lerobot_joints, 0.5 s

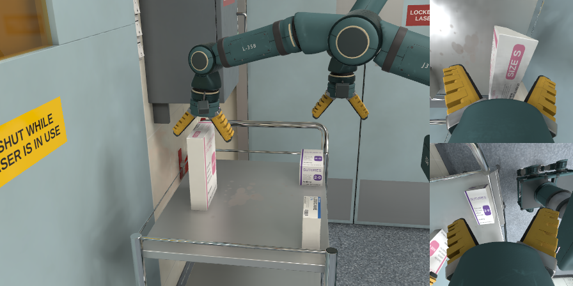R joints 11 17 14 134 -41 39 -53, 399 -189 165, 0 0 -100, -100 0 0, 86. L joints -21 70 -17 42 -5 69 107, 735 10 169, 10 0 -99, 99 2 10, 87. Torso joints 176. Camera 483 1037 541, 20 -92 -34, -98 -20 -4
{"right_j1.pos": 10.5, "right_j2.pos": 16.7, "right_j3.pos": 14.4, "right_j4.pos": 133.5, "right_j5.pos": -40.6, "right_j6.pos": 38.9, "right_j7.pos": -52.7, "right_grip.pos": 99, "left_j1.pos": -21.5, "left_j2.pos": 70.1, "left_j3.pos": -17.1, "left_j4.pos": 41.7, "left_j5.pos": -5.2, "left_j6.pos": 68.8, "left_j7.pos": 107.4, "left_grip.pos": 100, "t1.pos": 176.5}

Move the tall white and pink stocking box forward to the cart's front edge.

{"right_j1.pos": 10.5, "right_j2.pos": 16.7, "right_j3.pos": 14.4, "right_j4.pos": 133.5, "right_j5.pos": -40.6, "right_j6.pos": 38.9, "right_j7.pos": -52.7, "right_grip.pos": 99, "left_j1.pos": -21.6, "left_j2.pos": 70.0, "left_j3.pos": -17.1, "left_j4.pos": 41.9, "left_j5.pos": -5.2, "left_j6.pos": 68.7, "left_j7.pos": 107.4, "left_grip.pos": 39, "t1.pos": 176.5}
